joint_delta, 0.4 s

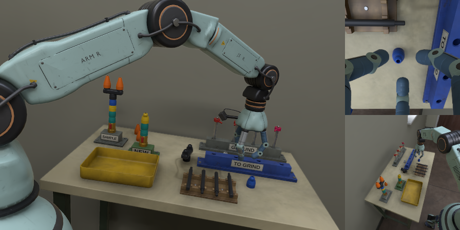R joints 54 54 58 6 64 -25, 383 -535 110, 1 0 -100, 86 -51 1, 40, tips 0 -28 147, 24 14 147, -24 14 147. Torso joints 304. Base. Camera -429 -356 469, 95 8 -31, 11 -99 10

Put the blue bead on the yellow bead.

R520583410498506484499i500500500m500500500 B500500500
